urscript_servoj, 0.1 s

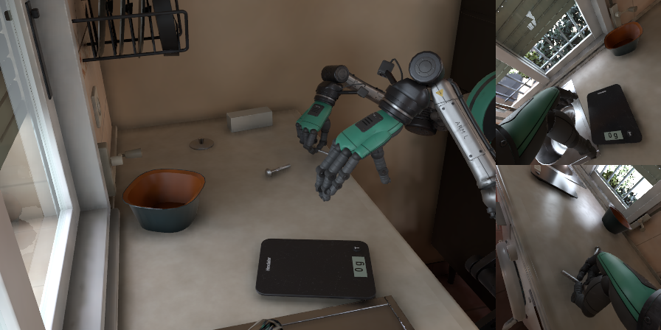R joints 22 61 19 105 83 -90 -25, 482 -412 922, -1 0 -100, 82 58 -1, 0, tips 18 37 106, 19 55 107, 7 44 68, -10 41 60, -22 40 55. L joints 97 17 -41 89 44 -114 44, 584 74 1112, 0 0 -100, -100 0 0, 96, tips 15 12 123, 21 -106 124, 4 -106 125, -13 -107 122, -28 -104 102. Torso joints 169. Camera 902 776 1557, -16 -87 -47, -98 21 -5
servoj([0.3806, 1.0670, 0.3321, 1.8298, 1.4525, -1.5692, -0.4344]) # right
rq_move(255) # right
set_thumb([0.018, 0.037, 0.106]) # right
set_index([0.019, 0.055, 0.107]) # right
set_middle([0.007, 0.044, 0.068]) # right
set_ring([-0.010, 0.041, 0.060]) # right
set_little([-0.022, 0.040, 0.055]) # right
servoj([1.6942, 0.2909, -0.7207, 1.5540, 0.7639, -1.9957, 0.7605]) # left
rq_move(0) # left
set_thumb([0.015, 0.012, 0.123]) # left
set_index([0.021, -0.106, 0.124]) # left
set_middle([0.004, -0.106, 0.125]) # left
set_ring([-0.013, -0.107, 0.122]) # left
set_little([-0.028, -0.104, 0.102]) # left
set_torso([0.169])

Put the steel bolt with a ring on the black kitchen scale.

servoj([0.5582, 1.1116, 0.1475, 1.8939, 1.4380, -1.5463, -0.2370]) # right
set_thumb([0.019, 0.042, 0.104]) # right
set_index([0.020, 0.049, 0.105]) # right
set_middle([0.007, 0.044, 0.067]) # right
set_ring([-0.010, 0.042, 0.059]) # right
set_little([-0.022, 0.041, 0.053]) # right
servoj([1.6935, 0.2914, -0.7207, 1.5533, 0.7639, -1.9946, 0.7599]) # left
